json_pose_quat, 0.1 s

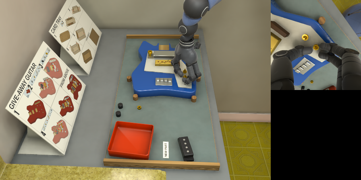R 679 -251 60, -1 0 -100, -83 56 1, 17, tips 0 -21 159, 15 19 160, -15 18 159. Base. Camera 490 762 911, 29 -68 -67, -93 -35 -5
{"arm": {"position": [0.679, -0.251, 0.060], "rotation": [0.002, 0.471, -0.882, -0.003], "gripper": 0.017, "thumb": [0.000, -0.021, 0.159], "index": [0.015, 0.019, 0.160], "middle": [-0.015, 0.018, 0.159]}, "base": [0.000, 0.000, 0.000]}

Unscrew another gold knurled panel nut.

{"arm": {"position": [0.681, -0.252, 0.060], "rotation": [0.002, 0.327, -0.945, -0.004], "gripper": 0.009, "thumb": [0.000, -0.015, 0.159], "index": [0.015, 0.014, 0.160], "middle": [-0.015, 0.014, 0.160]}}
